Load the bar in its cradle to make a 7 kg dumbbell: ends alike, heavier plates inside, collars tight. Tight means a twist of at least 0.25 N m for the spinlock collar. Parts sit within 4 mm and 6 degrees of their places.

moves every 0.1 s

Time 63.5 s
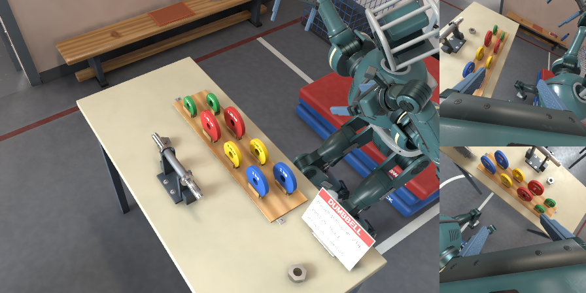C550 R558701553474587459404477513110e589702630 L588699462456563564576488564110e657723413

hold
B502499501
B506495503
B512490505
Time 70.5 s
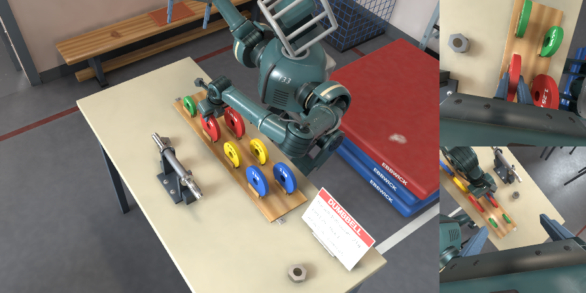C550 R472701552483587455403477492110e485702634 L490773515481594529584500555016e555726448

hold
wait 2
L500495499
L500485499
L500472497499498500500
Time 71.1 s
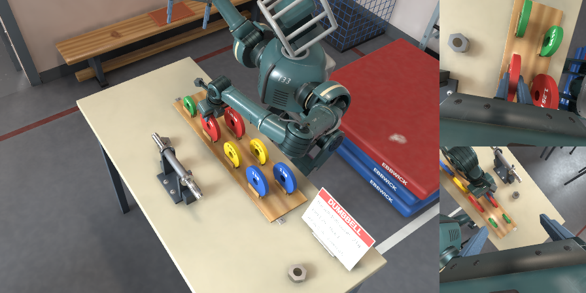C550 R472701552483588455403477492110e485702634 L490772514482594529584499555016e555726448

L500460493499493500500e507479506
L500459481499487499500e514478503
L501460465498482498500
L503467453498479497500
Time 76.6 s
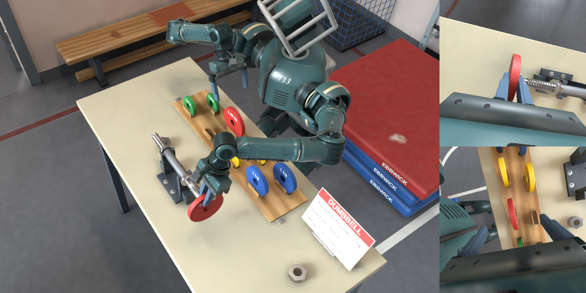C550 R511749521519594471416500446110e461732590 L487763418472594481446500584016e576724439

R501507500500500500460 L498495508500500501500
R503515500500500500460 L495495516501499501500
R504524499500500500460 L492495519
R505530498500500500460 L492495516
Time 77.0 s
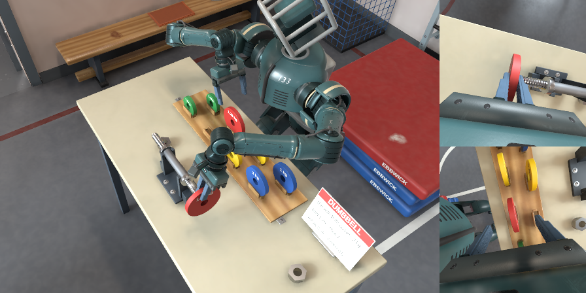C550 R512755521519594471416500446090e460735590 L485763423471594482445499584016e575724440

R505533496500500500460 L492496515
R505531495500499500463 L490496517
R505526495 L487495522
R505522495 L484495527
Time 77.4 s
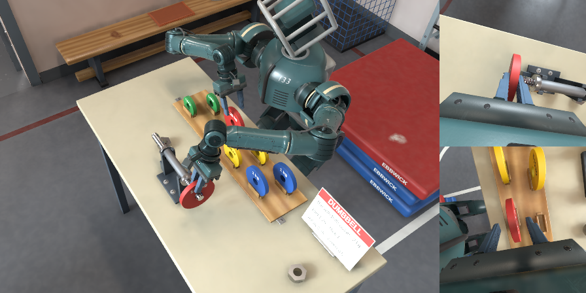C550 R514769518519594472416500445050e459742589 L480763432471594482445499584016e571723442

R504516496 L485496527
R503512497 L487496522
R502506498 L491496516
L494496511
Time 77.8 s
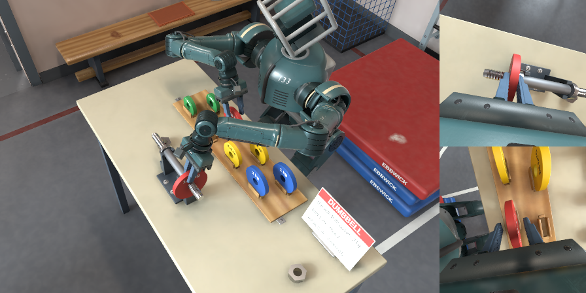C550 R515773517519594472416500445044e458745587 L474763440471594482445499584016e565721445

R501500501 L497496506
L500495502
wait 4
L501495502
hold
hold
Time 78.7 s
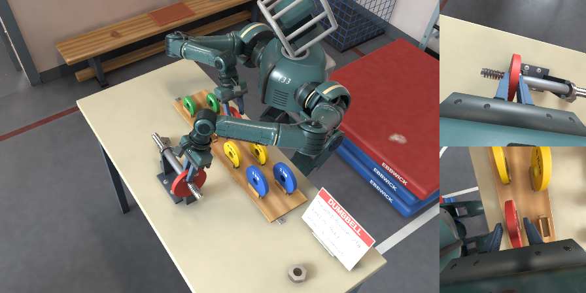C550 R515774517519594472416500445044e458745587 L474763441471594482445499584016e564721445

R500499501500500501460 L500498502500500500540
R500499501500500501460 L500498502500500500540
R501500500500500500460 L501499501500499500540
L501503499500499500540
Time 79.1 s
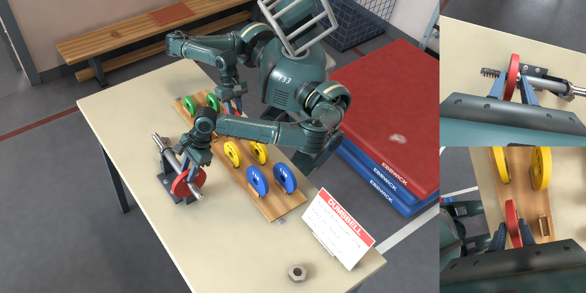C550 R515773517518594472416500445028e459745587 L474761441471594482445499584031e564721446

L501503499500500500540
L501501500500500500540
L500501500500500500540
R500498501 L500500500500500500540
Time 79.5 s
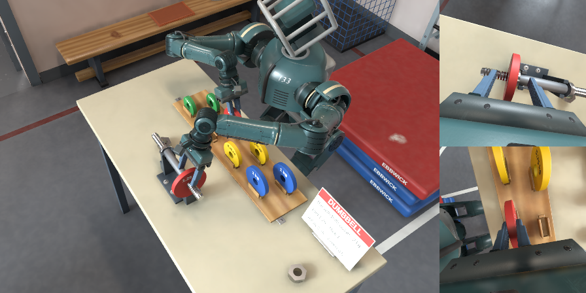C550 R515773517518594472416500446016e459745587 L474762441470594481445499583072e564721445

R500490501 L502494501500500499539
R499480501500501500500 L505487503
R496468499500506500500 L510481508501501500500
R489461499501511501500 L515481513e513488501
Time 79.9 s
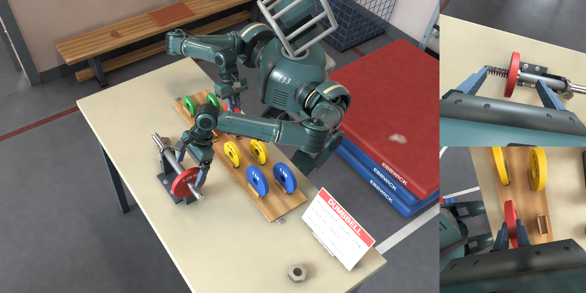C550 R514768517518594472414501448016e459741586 L476758443471594482445499584108e565719446

R476465499502517501500 L522489520
R464474498503522501500 L528498527501500500500
R456483497503524501500 L531504531502500500500
R454487497502524502500 L531507532503500500500
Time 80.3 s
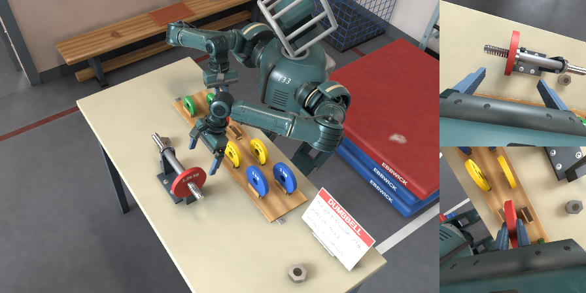C550 R503758516510596473404501471016e460734590 L485755451471594483446498584110e575716444

R454491498501524502500 L531509532503500500500
R454493498501525501500 L531510532
R453495498501525501500 L531511532502500499500e518499497
R454496498500524502500 L530511531503501499500e516499498
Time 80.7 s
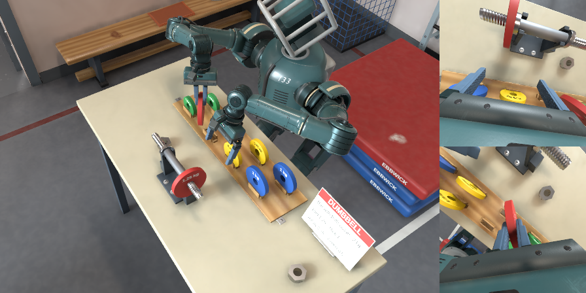C550 R481756515497597474401500511016e460733594 L500760466470594486446495584110e583716442

R454498498499524502500 L530512531e515499498
R455500498499524502500 L530512530502500500500
R455502496498524502500 L528511528503500500500
R456503493498524503500 L524509525
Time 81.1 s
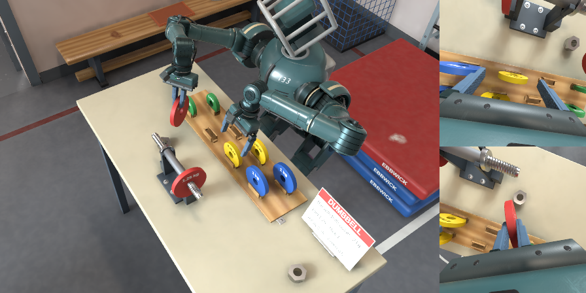C550 R463757514487596476409498541016e460733596 L510764477470595489446493584110e589717441

R459504487497524503500 L518507519
R461505481496524503500 L513505513501500499500
R466505476495523503500 L508503507
R472503474495521503500
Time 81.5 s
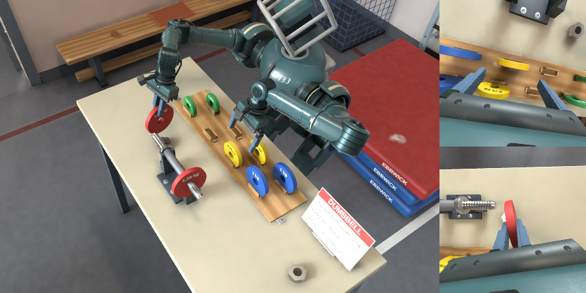C550 R443762507474594479432498573016e460733590 L517767485471595491446491584110e590716441

R480500478496516502500
R487498484497511501500 L500499500
R495496491498505501500
hold
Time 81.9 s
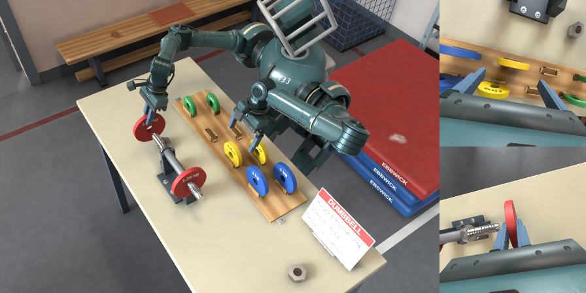C550 R436763500469593480446500584016e462734583 L517767485471595491446491584110e590716441

hold
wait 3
R502495500 L501500500
hold
hold
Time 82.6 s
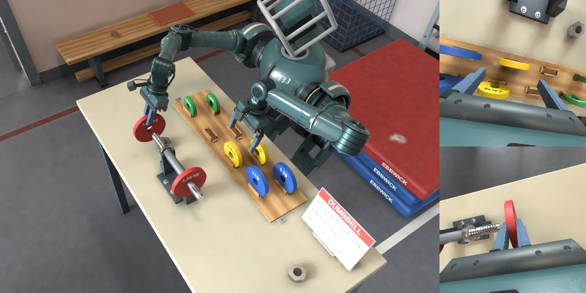C550 R437763500469593480446500584016e462733582 L517767485471595491446491584110e590716441

R502496500 L501500500
hold
hold
R505496493 L499506500
R510497487499500501500 L497514500
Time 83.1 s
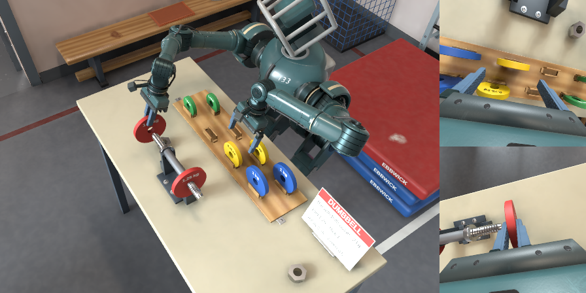C550 R438763498469593480446500584016e463733581 L517769485471595491446491584110e590717440

R513497483 L494522500e493503498
R511497485 L493526500500500501500
R510496486 L492528499
R512496485 L492527498
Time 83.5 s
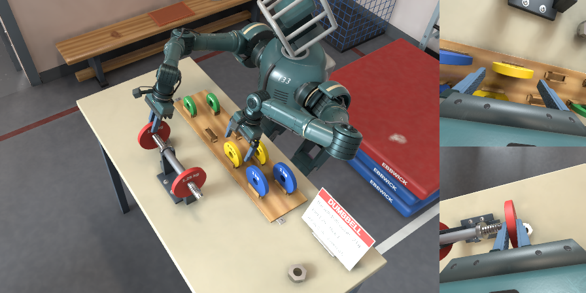C550 R442763491468593479446500584016e465733575 L514780484471595491446491584110e586719439

R515495480 L494522498
R518495475 L495518499
R518495475 L496515499
R516496478 L497512499
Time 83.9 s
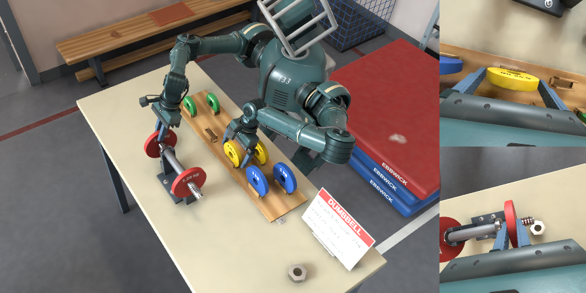C550 R449763481469593479446500584016e470732566 L511788483471595491446491584110e582723438

R512496485
R509495490
R505495495
hold
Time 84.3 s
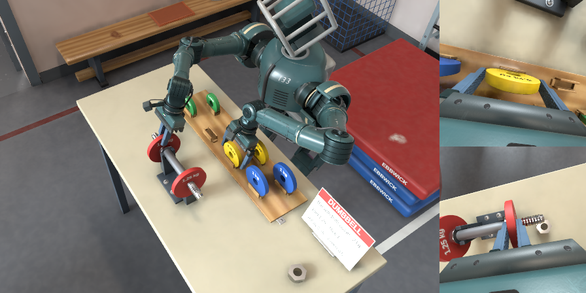C550 R451763477468593480446500584016e474732561 L511789483470595491446491584110e582723438

hold
L501500500
L501499500
L503491501
L506480502e509490503
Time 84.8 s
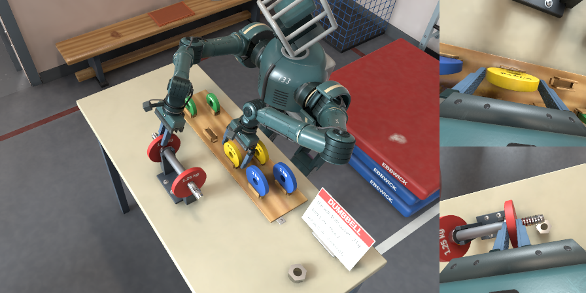C550 R451763477468593480446500584016e474732561 L512786483470595491446491584110e582723438

L510469503
L511466503
L506481500
L499502497500499499500
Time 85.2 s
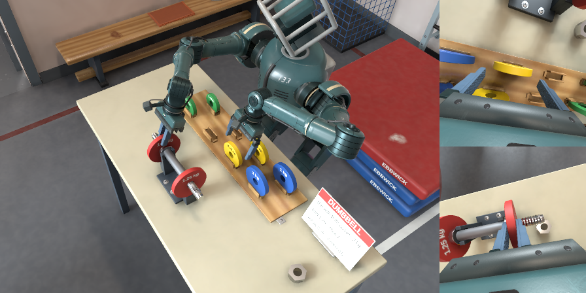C550 R451763477468593480446500584016e474732561 L515776484470595491446491584110e587719440

L494518496
L493525497
L494523498
L496516499
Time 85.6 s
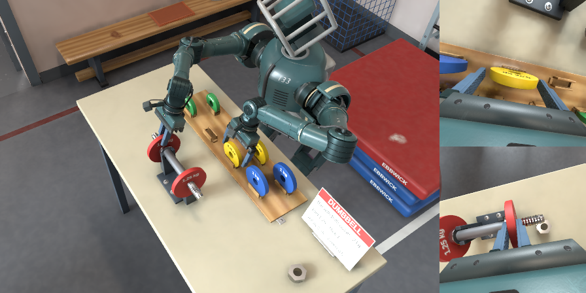C550 R451763477468593480446500584016e474732561 L512785483471595491445492583110e583722439

L498508500
L500503500
hold
hold
R501499499499499500540 L501499500500500500460
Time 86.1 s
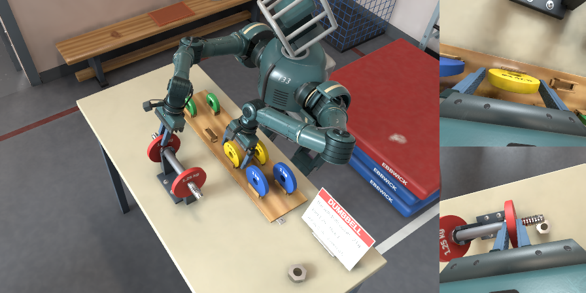C550 R451763477468593480446500584016e474732561 L511787482471595491445492583110e582723438

R501499499499499500540 L501499500500500500460
R501500500500500499540 L500499500500500500460
R500502501500500499540 L499500500500500500460
R500502500500500500540 L500501499500500500490
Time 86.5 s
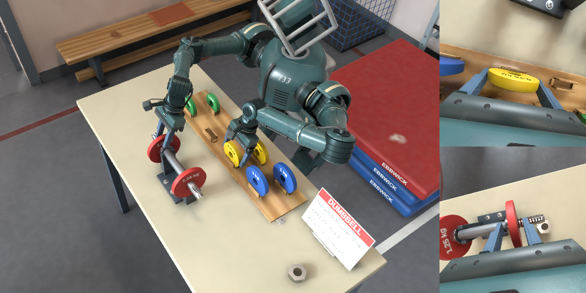C550 R452763477469593479445501584045e474732561 L511787483471595491445492583095e582723438

R500501500500500500540 L500499499500500500490
R500501500501500500540 L500491499500500500490e504494502
R500501500500500500540 L500481499500501500500
R501500500500500500538 L499470497499505501500
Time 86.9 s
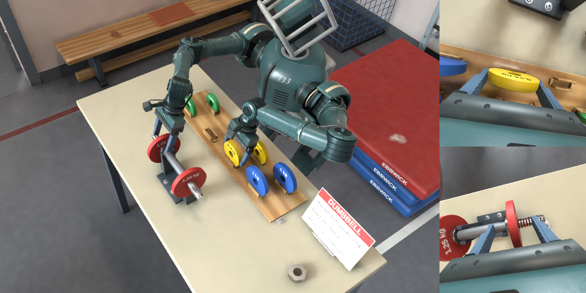C550 R451763476469593479445501584081e474732561 L512784482472596491446492584095e583721439

R501498501 L498464493498511501500
R503491503 L496467483497517500500
R509483505 L495472473496522500500
R521481507499500499500 L494479467496524500500
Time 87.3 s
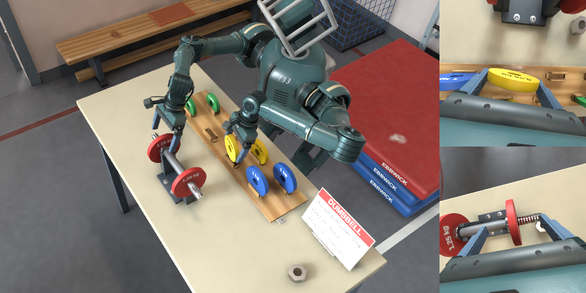C550 R453760478469593479445501584110e474730561 L510772476470595494466495594095e589722438

R535485509499500498500 L493484464496524501500
R546494511498500496500 L493488463495524501500e512510495
R553502510498500495500 L493491462495525502500e510510496
R556506510498500495500 L493494461495525502500e508511496
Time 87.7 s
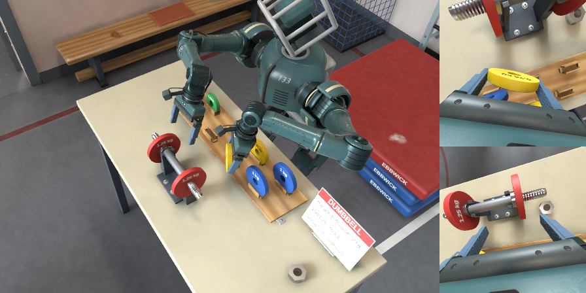C550 R471756481473593476446506584110e472728565 L507767460468595499501501600095e594727435

R557508510498500494500 L493498461495524502500e505511496
R556509510498500494500 L492500462494524502500e502509497
R556510510498499494500e503500496 L491501463494524502500
R556511509498499494500 L490503463494524503500
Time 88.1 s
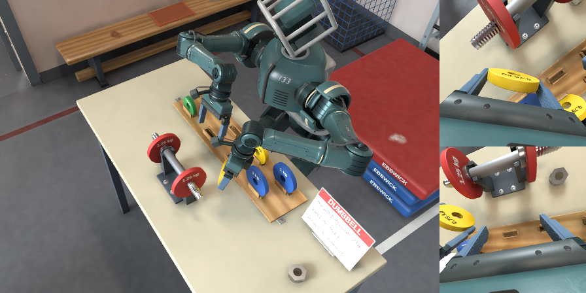C550 R495760485481594473446513583110e472728565 L504768443467594504535509593095e595731434

R556511509498500494500 L489504463495524503500
R556511509498500494500 L486505465494525503500
R555511509498499495500 L483506467494524504500
R553511509498499495500 L480506471494523504500
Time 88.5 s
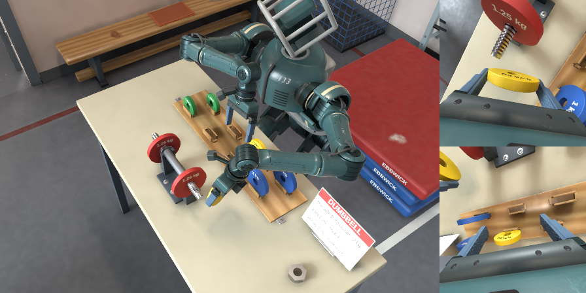C550 R518764489488595470447520582110e476729560 L498771428465593508565518574095e590735433

R550510508498499495500 L478505475495521504500
R540508507498500496500 L479503483496517503500
R527505505499500497500 L484501490496512503500
R513502503 L492498496498506502500
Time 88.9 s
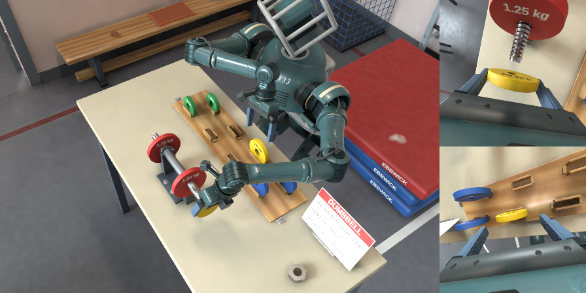C550 R535768491493594467448525582110e480729554 L490774420464592512580525555095e580737434

R505500501
hold
hold
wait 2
R499501501 L500497501
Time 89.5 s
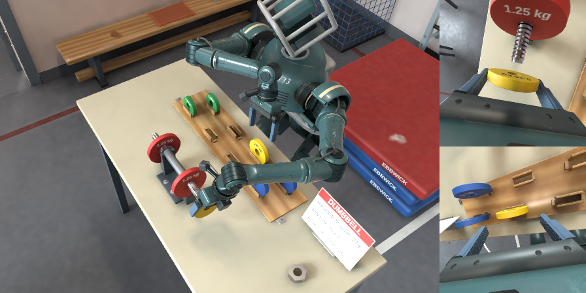C550 R537768491494594468448525582110e481729554 L489774419463592512581525554095e580737434

hold
R499500501
hold
hold
R501506498 L497496506
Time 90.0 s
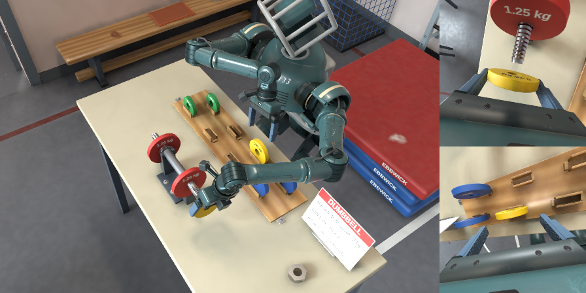C550 R536768492494594468448525582110e480729554 L489774419463592512581525554095e580737434

R503512496 L493496511499500501500
R503519494 L491496514e495494502
R502523492500499500500 L492497513e495494502
R500526491 L493497513
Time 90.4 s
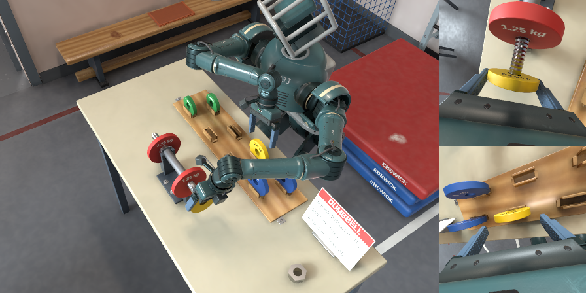C550 R537774490494594468448525582110e481732552 L486773424463592511580526553095e578736435

R499525492 L492497513
R499521494 L489497517
R499517495 L487497521
R499513496 L488497521
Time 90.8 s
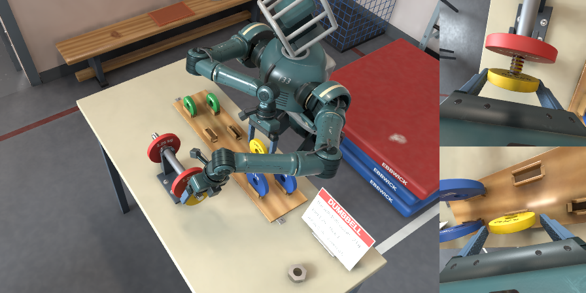C550 R537784486494595468447524581110e481737550 L482773430463592511580526553095e575735436

R500510497 L490497517
R500506498 L493498512
L495498509
hold
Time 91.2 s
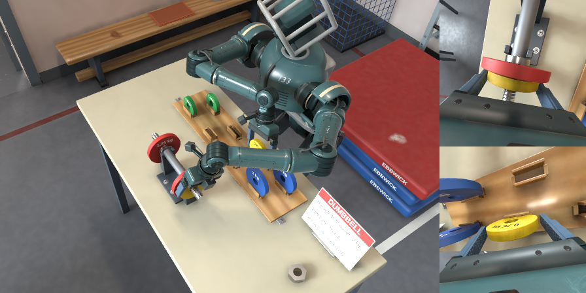C550 R536788485494594468447524581110e481738550 L477773437463592511580526553095e572734437

hold
L500497501
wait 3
R500500501500500500460 L500499501500500500515
R500500501500500500460
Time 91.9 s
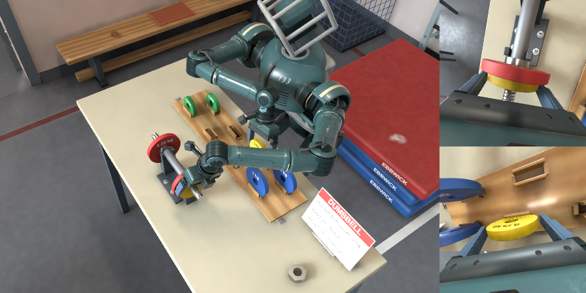C550 R536788485494594468447525581109e481738550 L477773437463592511580527553099e571734437

R500500500500500500460
R500500500500500500460
R500500500500500500490
R500500500500500500490
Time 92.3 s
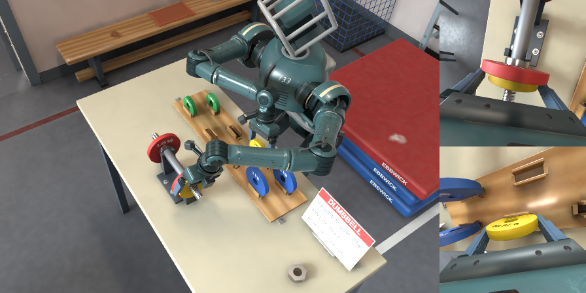C550 R536788485494594468447524581094e481738550 L477773437463592511581526553110e571734437

R500494500500500500490
R500485500
R496472501500497501500 L502496499500500500500
R488463504500492503500 L505487499
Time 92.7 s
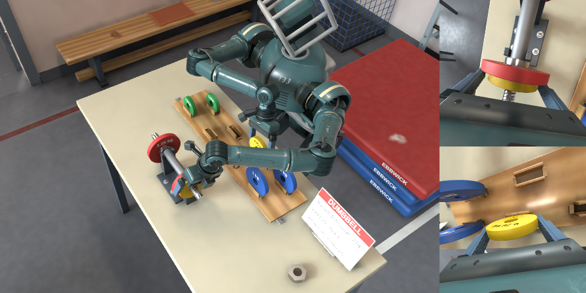C550 R536783485494595469446524581094e481736550 L477773437463592511581526553110e571734437

R474464507500486506500 L510475499501497499500
R460472512501480507500 L514466501503492498500
R451480515501477508500 L516463510504487498500e512482503
R446486517501477508500 L517465525506484498500e514479504
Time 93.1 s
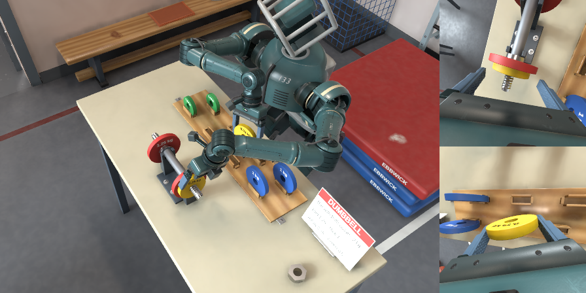C550 R521771490494594468425517563094e473733561 L483760439463592510575523562110e575729438

R446490517501477509500 L516473539507482497500
R447493517502477509500 L514484547507481497500
R446496517502476509500 L510493552507481497500
R446498517502476508500 L508499553507481497500
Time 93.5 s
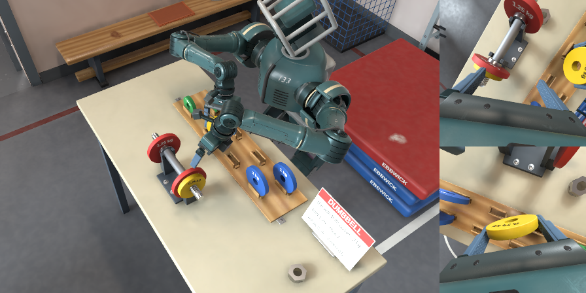C550 R498769497493594468406505535094e463736577 L488752457464593510556513582110e579722439

R446500517501476508500 L507503555507481497500
R446501517501477509500 L506507554507481497500
R446502515501477509500 L506509553507481497500e492484511
R445503513502476509500 L506510553507481497500e490482514
